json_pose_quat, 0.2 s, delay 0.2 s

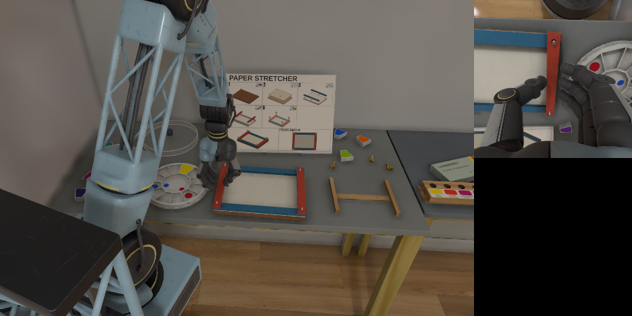R 536 11 75, -1 1 -100, -30 95 1, 21, tips 0 -23 176, 30 21 178, 0 21 178, -30 21 178. Base. Camera -247 -398 864, 72 32 -62, 40 -92 0
{"arm": {"position": [0.536, 0.011, 0.075], "rotation": [0.002, 0.152, -0.988, -0.006], "gripper": 0.021, "thumb": [0.000, -0.023, 0.176], "index": [0.030, 0.021, 0.178], "middle": [0.000, 0.021, 0.178], "ring": [-0.030, 0.021, 0.178]}, "base": [0.000, 0.000, 0.000]}

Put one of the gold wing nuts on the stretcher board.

{"arm": {"position": [0.534, 0.019, 0.101], "rotation": [-0.002, 0.139, -0.990, -0.004], "gripper": 0.034, "thumb": [0.000, -0.031, 0.176], "index": [0.030, 0.029, 0.178], "middle": [0.000, 0.029, 0.178], "ring": [-0.030, 0.029, 0.178]}}
